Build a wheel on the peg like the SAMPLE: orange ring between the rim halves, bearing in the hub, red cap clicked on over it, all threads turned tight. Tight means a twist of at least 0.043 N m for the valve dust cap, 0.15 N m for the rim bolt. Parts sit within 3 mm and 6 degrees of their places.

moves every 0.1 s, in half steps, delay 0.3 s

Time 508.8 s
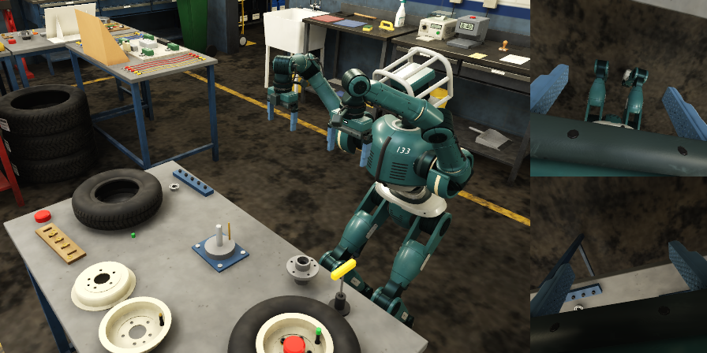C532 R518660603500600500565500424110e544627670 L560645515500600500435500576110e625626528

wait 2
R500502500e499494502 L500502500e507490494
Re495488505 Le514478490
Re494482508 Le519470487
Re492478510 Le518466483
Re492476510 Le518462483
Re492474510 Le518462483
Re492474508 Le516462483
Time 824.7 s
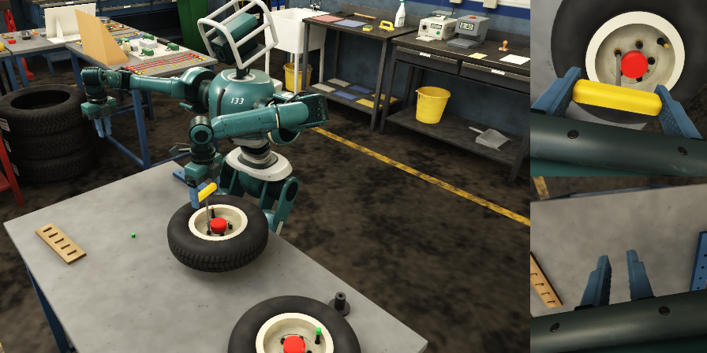C532 R357670599500600499565500576020e356643669 L460673502500600501551499586084e533610517

L500514500500504500500
L500512500498512501500
L501508502500552500500
L500504500500594500500
L502502499500614500500e504516493
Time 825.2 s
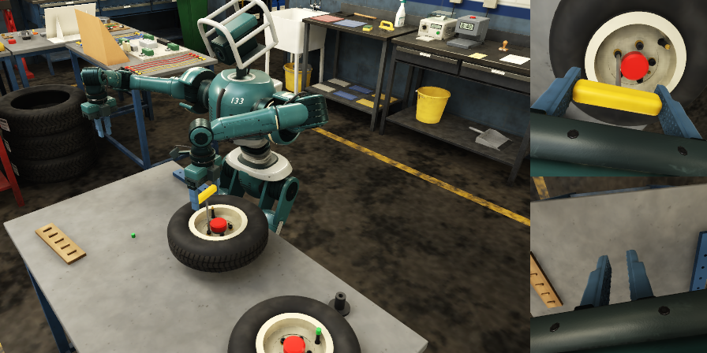C532 R357670599500600499565500576020e356643669 L459675502500600501552500585084e533611517

L502502499500618500500
L502502499500618500500
L502502499500616500500
L502502499500618500500e501512496
L500502500500618500500
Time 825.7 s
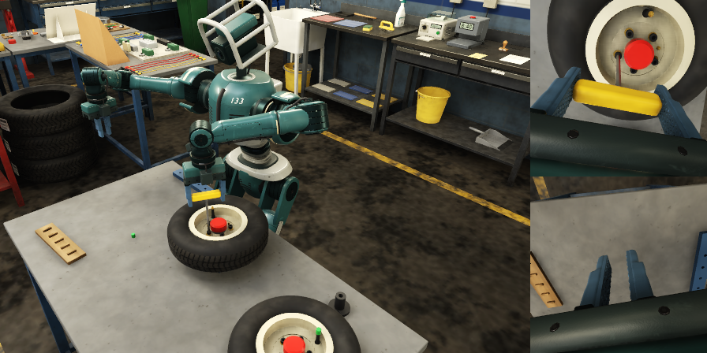C532 R357670599500600499565501576020e356643669 L460676502500600501598500520084e534615515

L499502498500618500500
L499502498500618500500
L499502498500618500500e501510496
L499502498500618500500
L499502498500618500500
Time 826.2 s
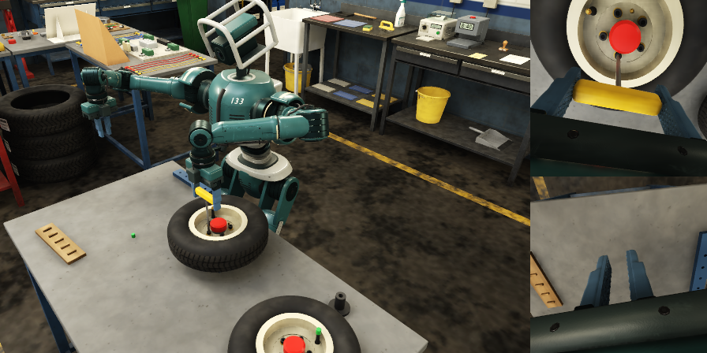C532 R357670599500600499565501576020e356644669 L460676502501600500562500421084e534619513

L499502498500618500500e501512496
L499502498500618500500
L500502500500618500500
L498502501500618500500e501510498
L498502501500618500500
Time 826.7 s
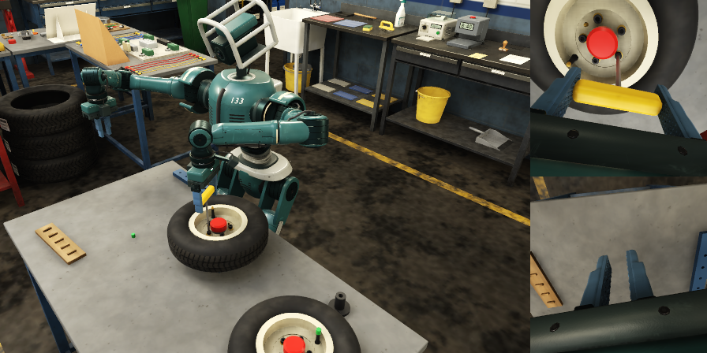C532 R357670599500600499565501576020e356643669 L460676502501600499457500410084e534623512

L498502501500618500500
L498502501500618500500e501508498
L500502500502618499500
L500502500502618499500
L500502500500618500500
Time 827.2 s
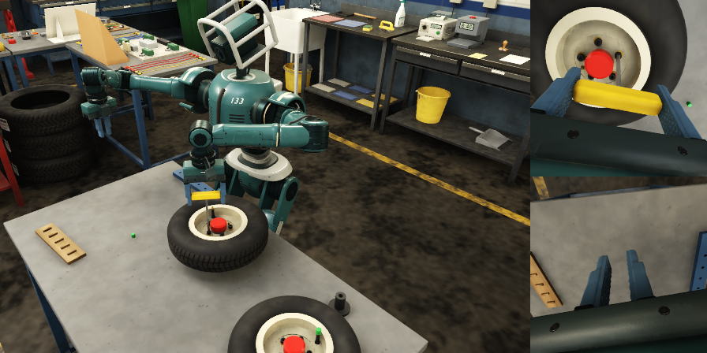C532 R357670599500600499565501576020e356643669 L460676502500600499400500499084e535626511

L498502501500608500500e502504499
L498498501499560498500
L500494500499508498500
L500488500
L500484500500486500500
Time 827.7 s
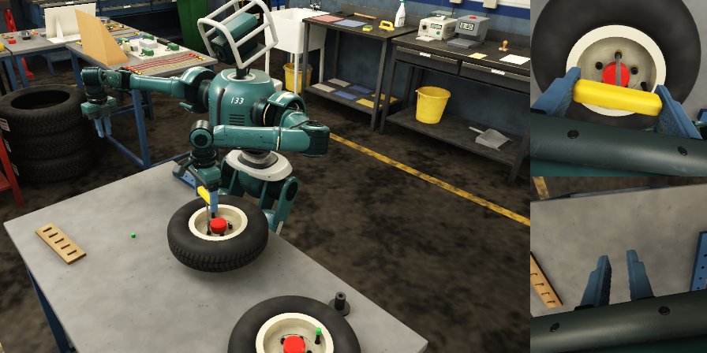C532 R357670599500600499565501576020e356643669 L460677502499600500452500588084e535628510

L500488500498450501500
L500492500498408501500
L502496499500388500500e501488504
L502498499501384502500
L499498498501384502500
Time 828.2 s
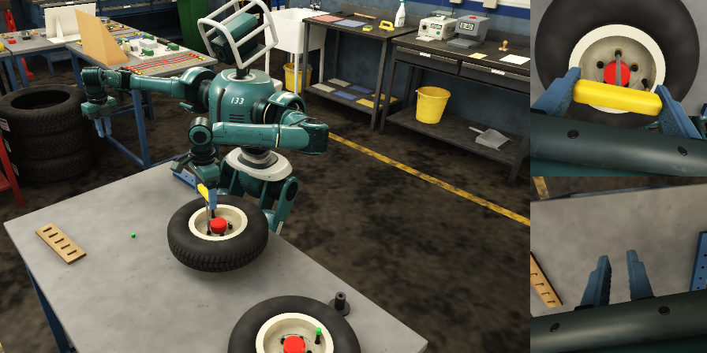C532 R357670599500600499565501576020e356643669 L459674502500600499441500581084e534627511

L500500500500384500500e499486504
L502500499500384500500
L502498499500382500500
L501500502501384502500e501488504
L501500502500384500500
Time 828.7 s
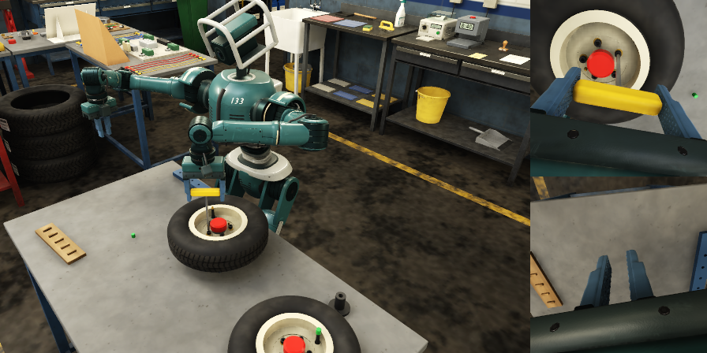C532 R357670599500600499565501576020e356644669 L460674502500600499401500487084e534624512

L501500502500384500500
L500500500500384500500e499486504
L500500500500384500500
L501498502498384501500
L501500502498382501500e500486506
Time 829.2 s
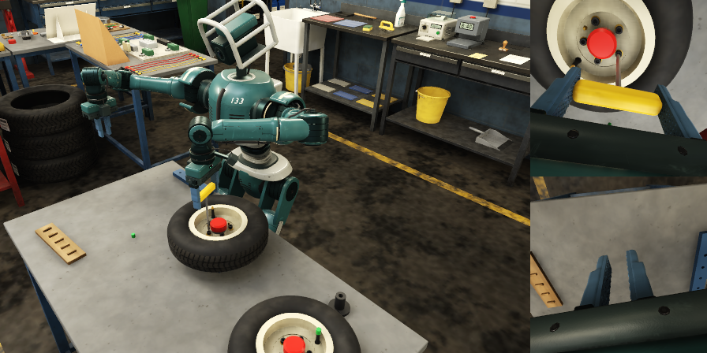C532 R357670599500600499565501576020e356643669 L460674502501600500467500406084e534621512

L500498500500384500500
L498500501500382500500
L498500501500384500500e498480509
L499500502500384500500
L501498502500384500500
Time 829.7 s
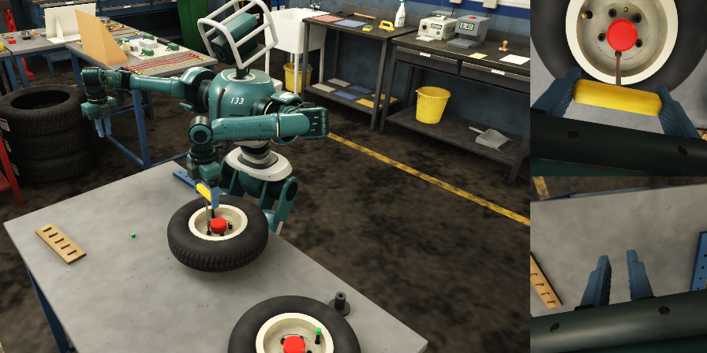C532 R357670599500600499565500576020e356643669 L460674502501600500569500427084e534617514

L500500500500384500500
L498500499500384500500e498480509
L498498499500382500500e499490504
L498498501500392500500
L502500499500432500500
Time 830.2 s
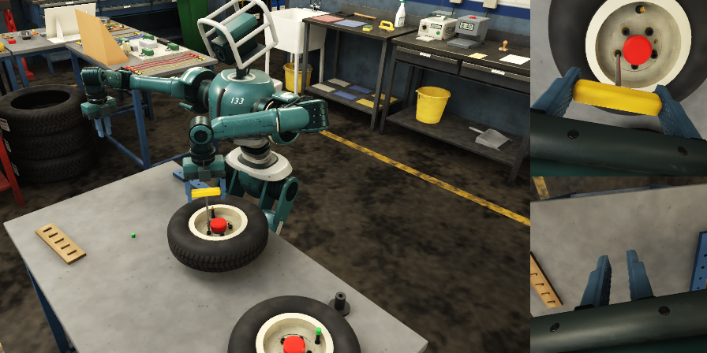C532 R357670599500600499565501576020e356643669 L460674502500600501596500528084e534613516

L500500500
hold
L500500500500500500500
hold
hold
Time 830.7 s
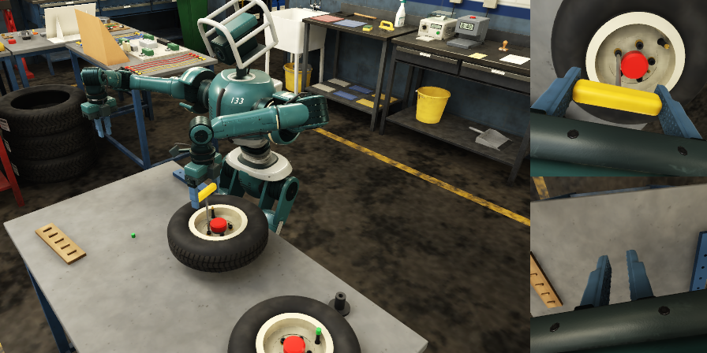C532 R357670599500600499565500576020e356643669 L459674502499600500551500586084e533611517

L500506500
L500512500
L502514499500502500500
L500514500500510500500
L500508500500550500500
L500502500500594500500
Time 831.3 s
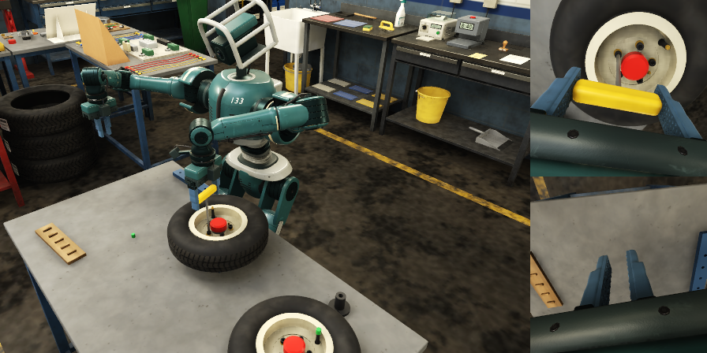C532 R357670599500600499565500576020e356643669 L460675502499600500551500586084e533612517

L502502499500614500500
L502502499500618500500
L502502499500618500500
L502502499500618500500e501512496
L502502499500616500500
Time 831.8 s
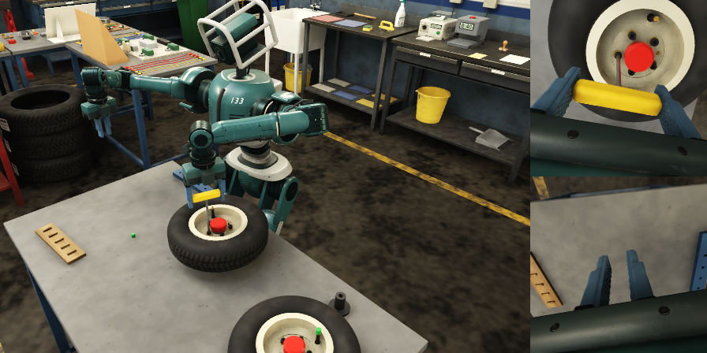C532 R357670599500600499565501576020e356643669 L460677502500600501595500532084e534616515

L502502499500618500500
L502502499500618500500
L499502498500618500500e499510496
L499502498500618500500
L499502498500618500500
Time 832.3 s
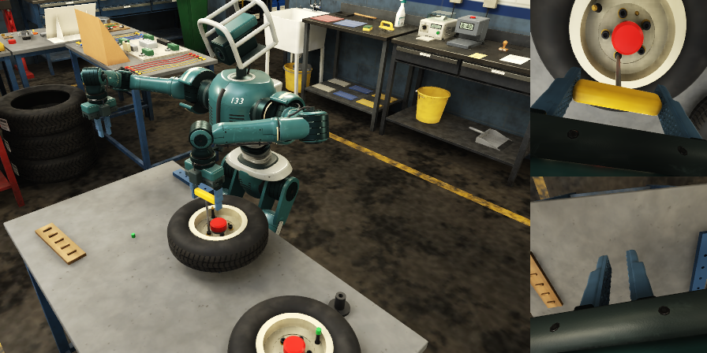C532 R357670599500600499565500576020e356644669 L460677502500600501571500429084e534620513

L499502498500618500500e503510497
L499502498500618500500
L500502500500618500500
L500502500500618500500e501510498
L500502500500618500500
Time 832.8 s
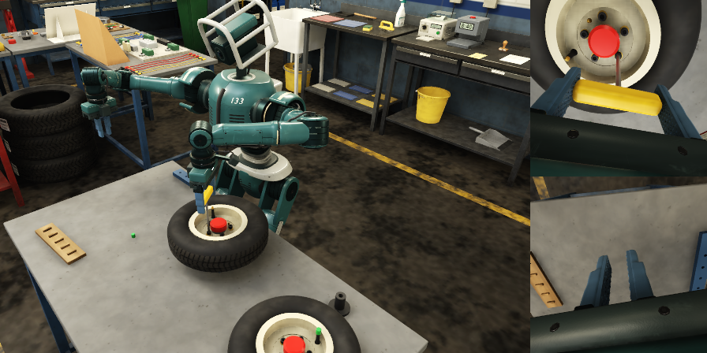C532 R357670599500600499565501576020e356643669 L460677502501600500468500405084e534623512

L498502501500618500500
L498502501500618500500e501508498
L500502500500618500500
L500502500500618500500
L498502501499618498500
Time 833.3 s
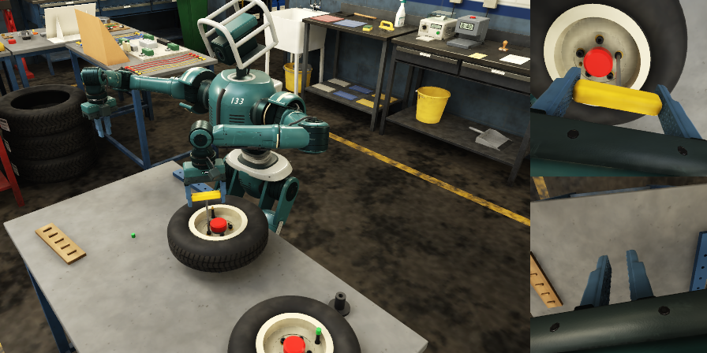C532 R357670599500600499565501576020e356644669 L460677502500600499401500487084e535627511

L498502501499618498500e499506498
L500502500499608498500
L500498500500558500500
L500494500500508500500
L500488500500492500500
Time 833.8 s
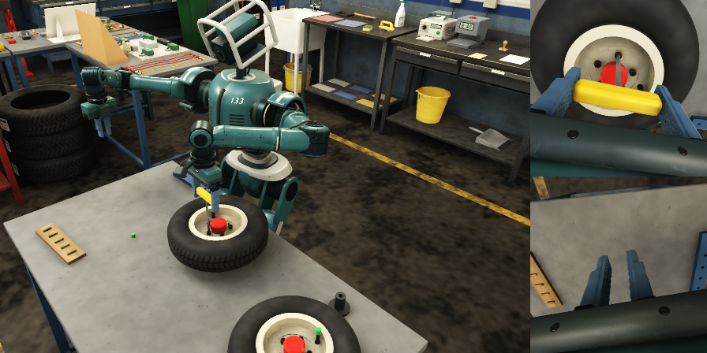C532 R357670599500600499565501576020e356643669 L459677502499600499444500583084e535629510

L500484500500488500500
L500486500500450500500
L500492500500408500500e499484504
L500496500500388500500e499482504
L502498499500384500500
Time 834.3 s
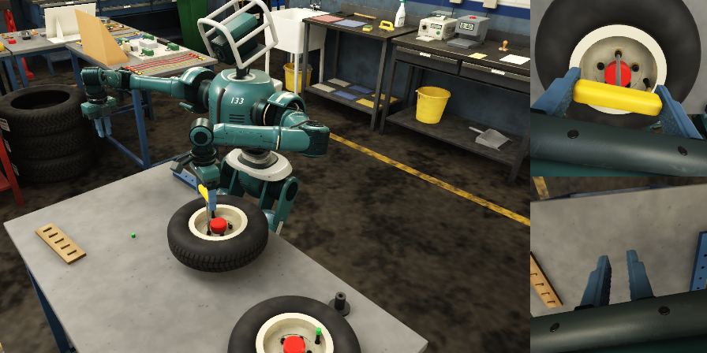C532 R357670599500600499565501576020e356643669 L460675502499600500448500585084e535629510

L501500498500384500500
L501500498500384500500e497490503
L500500500501384502500
L501500502501382502500
L502500501500384500500e499486504
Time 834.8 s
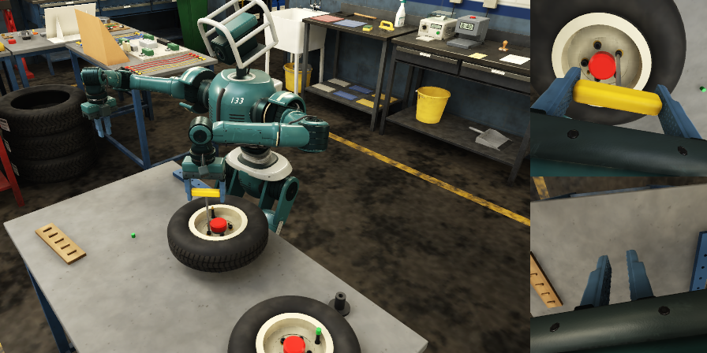C532 R357670599500600499565501576020e356643669 L460674502500600499400500497084e534626511

L502500499500384500500
L500498500500384500500
L501498502500384500500e499486504
L501500502500384500500
L501500502500384500500
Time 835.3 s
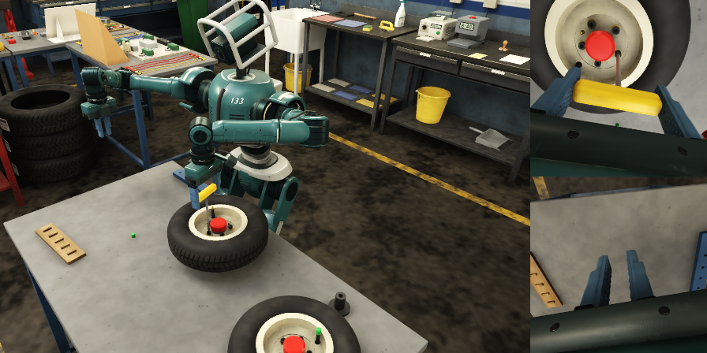C532 R357670599500600499565501576020e356643669 L460674502501600500457500410084e534623512

L499500502500384500500e500484506
L498500501500382500500
L500498500500384500500
L500500500500384500500e502484508
L498500501500384500500
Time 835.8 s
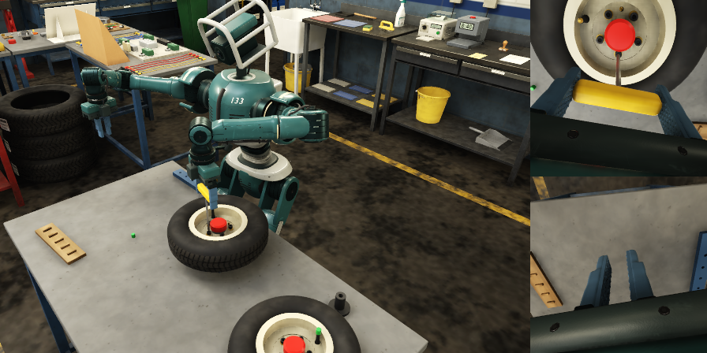C532 R357670599500600499565500576020e356643669 L460674502501600500561500421084e534619513

L499498502500384500500
L498498501500382500500
L500500500500382500500e498480509
L500500500500384500500
L500500500500392500500
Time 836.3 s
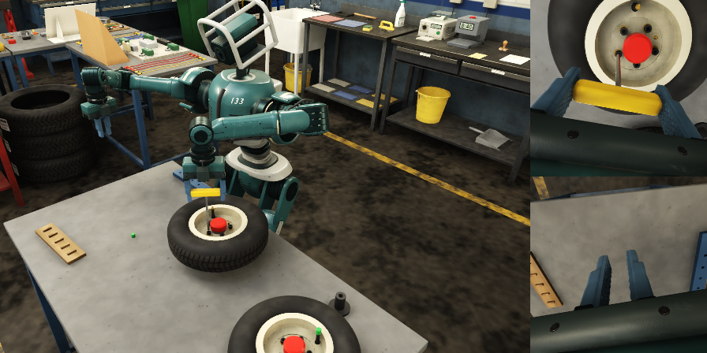C532 R357670599500600499565501576020e356644669 L460674502500600501598500518084e534616515

L498500499500432500500
L500500500500476500500
hold
L500498500500500500500
L500500500
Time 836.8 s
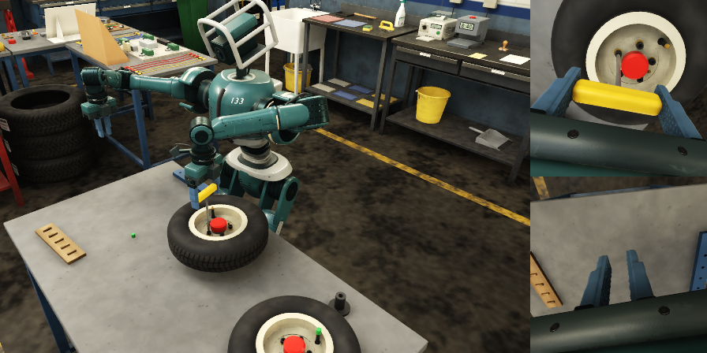C532 R357670599500600499565501576020e356643669 L459674502499600500551500586084e534611517

L500506500
L500512500500502500500
L500514500
L500512500500510500500
L500508500500548500500
L500504500500588500500e498510494
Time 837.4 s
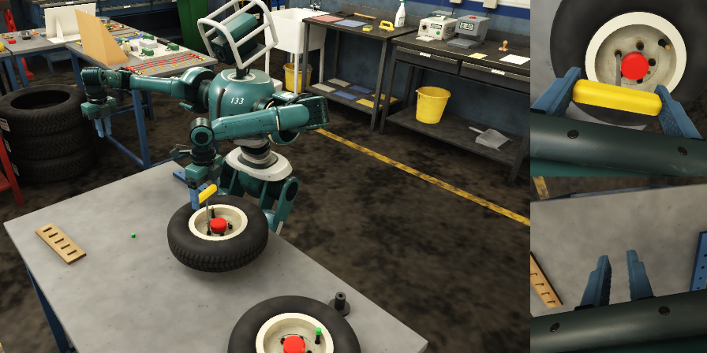C532 R357670599500600499565500576020e356643669 L460675502499600500551500586084e534612516

L502502499500606500500
L502502499500608500500
L502502499500610500500
L502502499500610500500
L502502499500610500500e499510496
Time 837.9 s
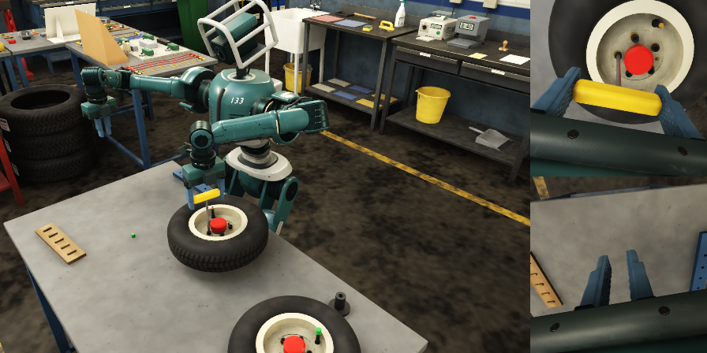C532 R357670599500600499565501576020e356643669 L460677502500600501589500546084e534614515

L500502500500610500500
L499502498500610500500
L499502498500610500500
L501502498500610500500e499510496
L501502498500608500500
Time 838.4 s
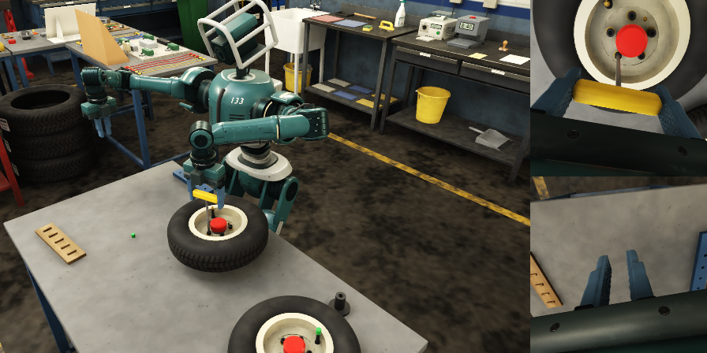C532 R357670599500600499565501576020e356643669 L460677502500600501585500447084e534619513

L499502498500608500500
L499502498500610500500
L499502498500610500500e501508498
L499502498500610500500
L500502500500610500500
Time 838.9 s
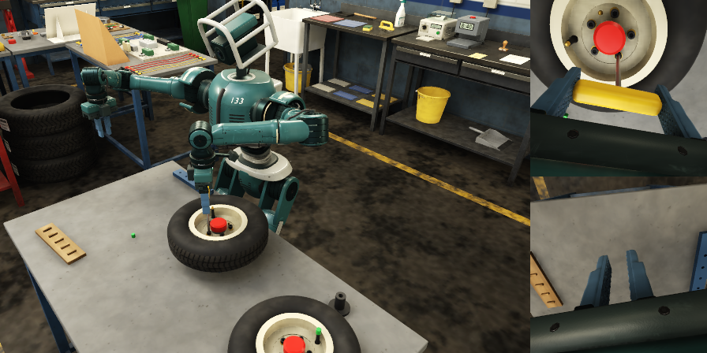C532 R357670599500600499565501576020e356643669 L460677502501600500498500400084e534622512

L500502500500610500500
L500502500500610500500e499506498
L498502501502604499500
L498502501502586499500
L500502500500566500500
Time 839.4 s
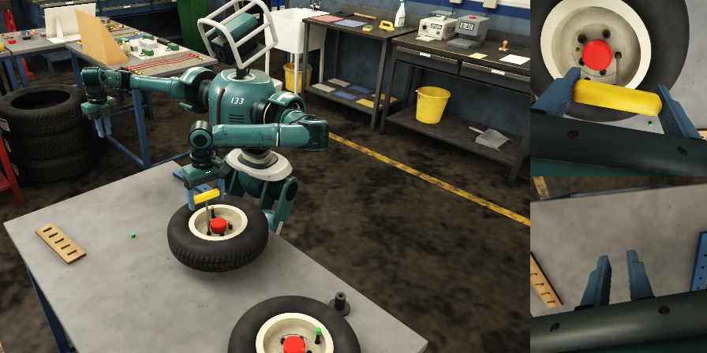C532 R357670599500600499565501576020e356643669 L460677502500600499413500451084e534626511

L500502500500556500500
L500502500500554500500
L500502500500554500500e500500500
L500502500500552500500
L500502500500552500500
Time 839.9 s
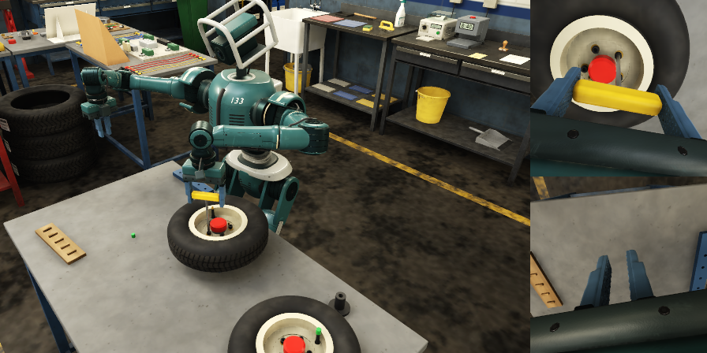C532 R357670599500600499565501576020e356643669 L460677502500600499403500524084e535627511

L498502501499554498500
L498502501499554498500
L500500500500482500500
L502500499
hold
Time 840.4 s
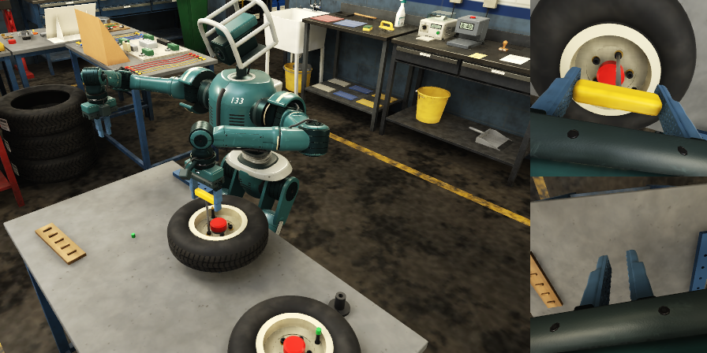C532 R357670599500600499565501576020e356643669 L459677502499600500427500568084e534628510

hold
L500500500500500500500
L500500500500506500500
L500502500500522500500
L500502500499532498500
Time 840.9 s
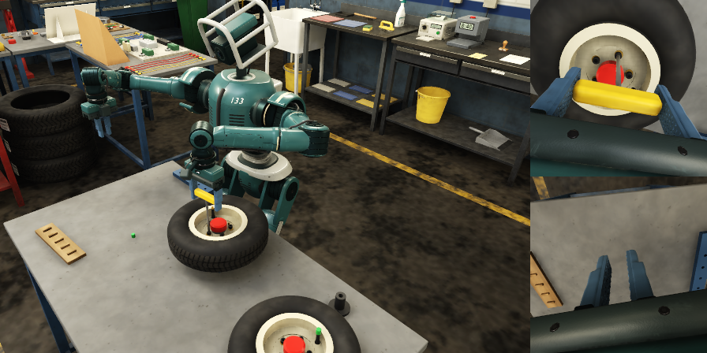C532 R357670599500600499565500576020e356643669 L460677502499600499421500562084e535629510

L500502500499536498500
L500502500500530500500e502496501
L502502499500518500500
hold
hold
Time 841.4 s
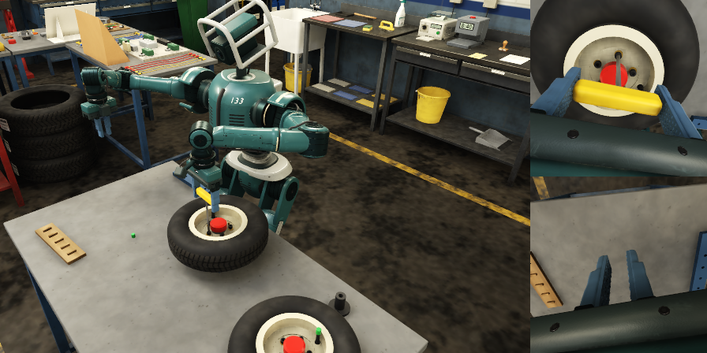C532 R357670599500600499565501576020e356643669 L459677502499600500438500578084e534629510

L500502500500492500500
L500502500500484500500
L500502500500480500500
L500500500499482498500
L500486500500488500500
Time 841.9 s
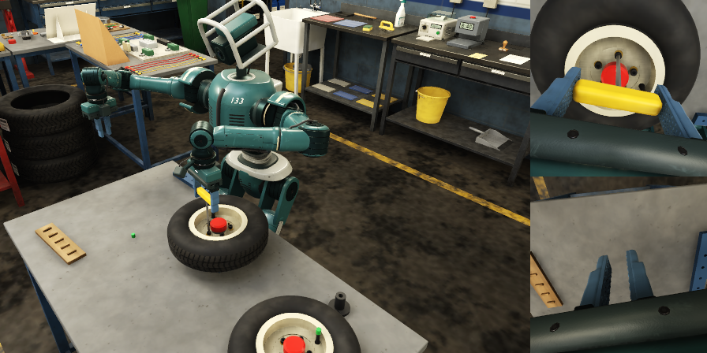C532 R357670599500600499565501576020e356643669 L460677502499600500438500578084e535629510

L500470500500492500500
L502458499500482500500
L504458501500466500500
L507464502500434500500
L510472506502406499500e508478508
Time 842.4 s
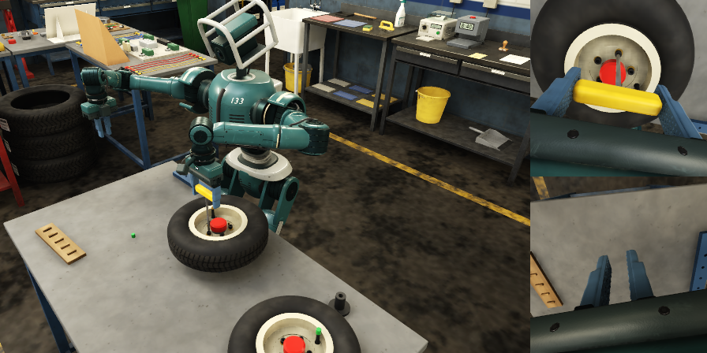C532 R357670599500600499565500576020e356643669 L460673502499600499428500570084e535628511

L512482505502394501500e513480509
L512488505501388502500e517486508
L514494505500386500500e514488507
L514496507502386499500e512488507
L512498507502386499500e512490507
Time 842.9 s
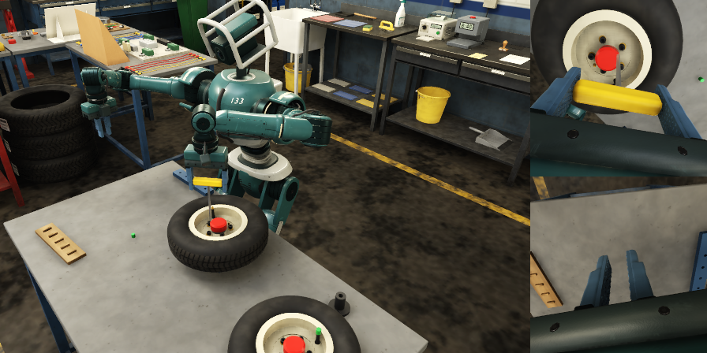C532 R357670599500600499565500576020e356643669 L462665503499600500400499500084e536623512

L512500505500386500500e514492507
L514500505500386500500e514492507
L514502505500386500500e514492507
L512502505500386500500e514492507
L512502505500386500500e512490507
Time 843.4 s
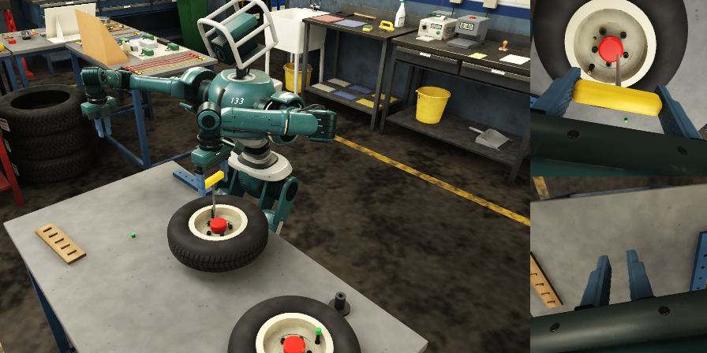C532 R357670599500600499565500576020e356643669 L466665504500600500452500412084e539620514

L514504505502386499500e517492508
L514502505500386500500e515492509
L512502505500386500500e515492509
L512504507500386500500e512492507
L512506507500386500500e513490509
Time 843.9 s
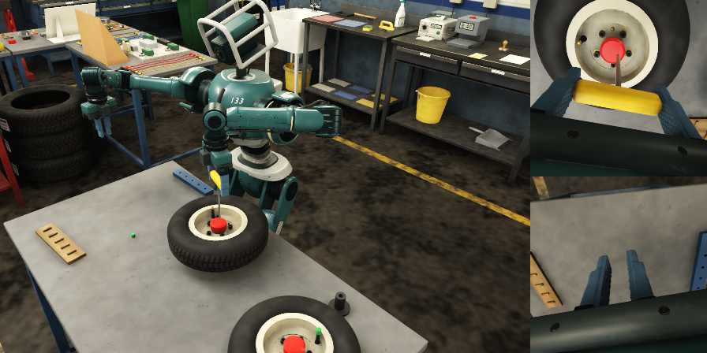C532 R357670599500600499565500576020e356643669 L469665506500600500555500416084e543617516

L512508505500386500500e513492509
L514510505502386499500e512494507
L514510505502388499500e512494507
L512514505500396500500e512496507
L509518504500410500500e510512499
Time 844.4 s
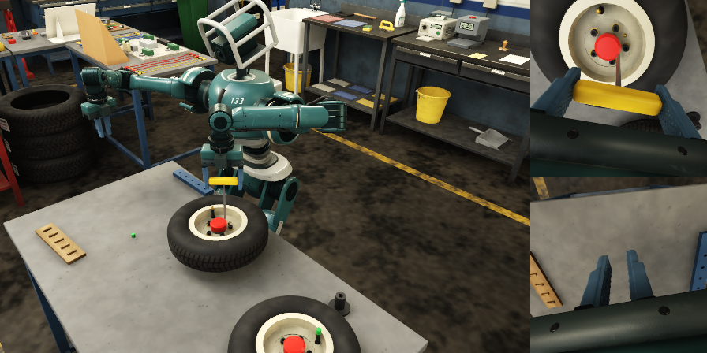C532 R357670599500600499565500576020e356644669 L473667507500600500600500509084e547615518

L507520502500436500500e507518494
L504520501502462499500
L502512501500482500500
hold
L500500500
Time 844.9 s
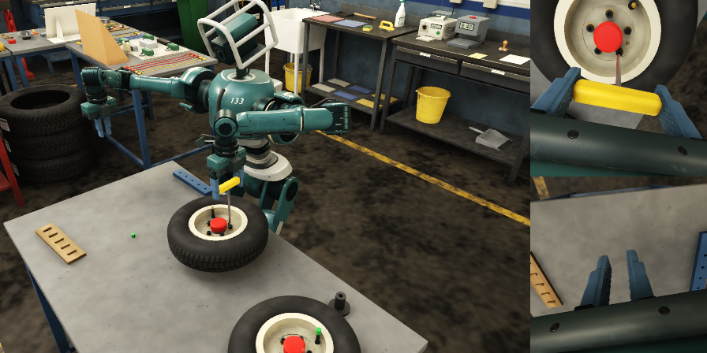C532 R357670599500600499565501576020e356643669 L475672508500600500563500577084e550617519

hold
hold
L500506500
L499512502
L501516502500502500500
L500514500502512501500
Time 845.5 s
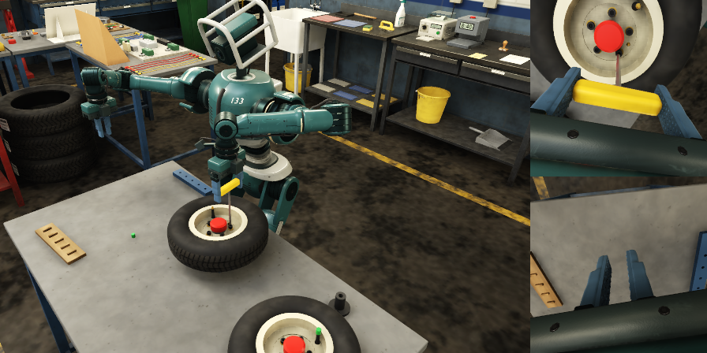C532 R357670599500600499565500576020e356643669 L475673508500600500560500580084e550617519

L500508500502552501500
L500502500500592500500
L500502500500612500500e501510496
L502502499501618502500
L502502499501618502500
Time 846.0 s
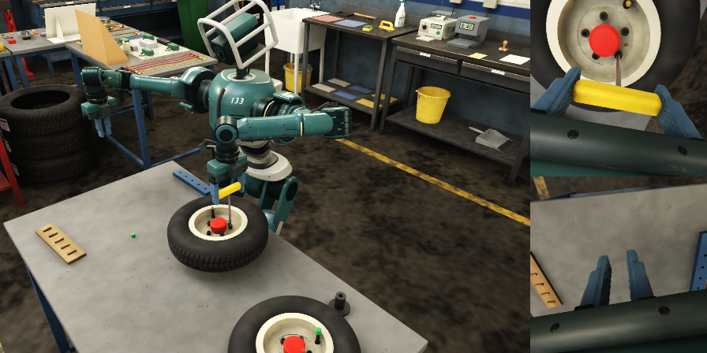C532 R357670599500600499565501576020e356643669 L475676509500600501579500561084e550619518

L502502499500616500500e499510496
L500502500500618500500
L500502500500618500500e499510496
L501502498500616500500
L501502498501618502500e499508498
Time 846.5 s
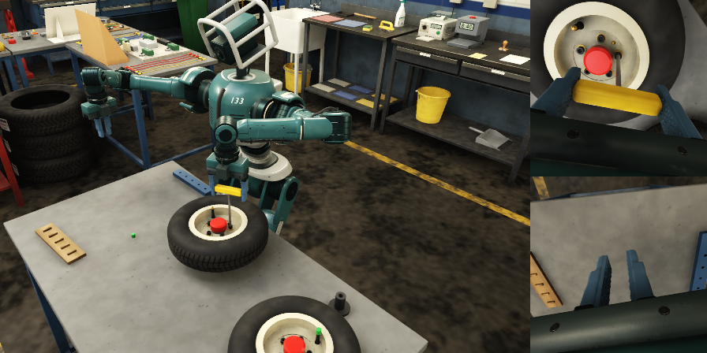C532 R357670599500600499565500576020e356643669 L476676509501600501591500458084e550622517

L501502498500618500500
L499502498500618500500
L499502498500618500500e499506498
L499502498500616500500
L499502498500618500500
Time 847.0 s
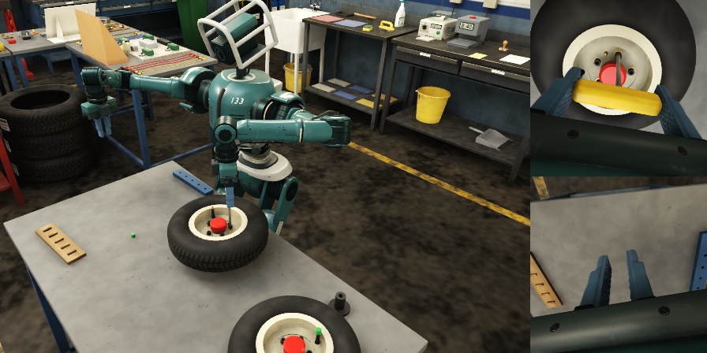C532 R357670599500600499565501576020e356643669 L476676508501600500503500400084e550625516

L499502498500618500500e501508498
L499502498500618500500
L498502499500616500500
L498502501500616500500e499506498
L498502501500618500500
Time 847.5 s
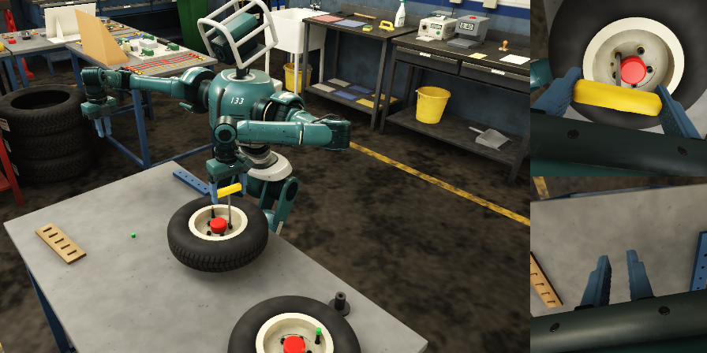C532 R357670599500600499565501576020e356643669 L476676508501600499412500453084e550627515

L498502501500618500500
L500502500500618500500e502506499
L500502500500618500500
L500502500500608500500
L500498500500558500500
